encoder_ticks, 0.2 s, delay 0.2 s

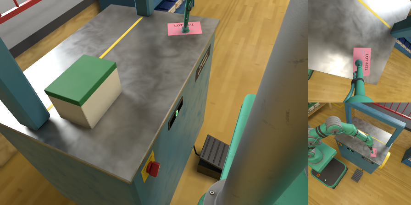R joints -45 33 23 81 -18 28 100, 562 465 797, 28 18 -94, 76 56 33, 0. Torso joints 539. Camera -189 199 1247, 59 35 -73, 43 -90 -8
1539,2420,2306,2975,1847,2370,3185,0,539

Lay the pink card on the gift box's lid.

1478,2317,2308,3067,1913,2375,3031,0,540
